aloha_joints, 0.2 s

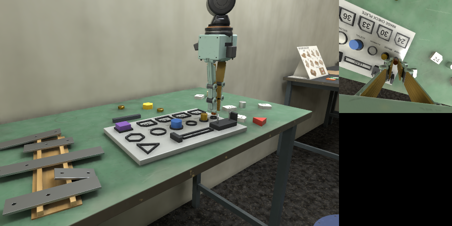R joints 42 36 112 0 32 36, 554 -475 917, 0 0 -100, -98 -20 0, 17. Torso joints 107. Base. Camera 1178 78 1153, -58 -76 -31, -80 61 0
[0.736, 0.636, 1.951, -0.002, 0.557, 0.636, 0.09, 0.107, 0.000, 0.000, 0.000]

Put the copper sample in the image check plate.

[0.736, 0.638, 1.954, -0.003, 0.550, 0.636, 0.04, 0.107, 0.000, 0.000, 0.000]
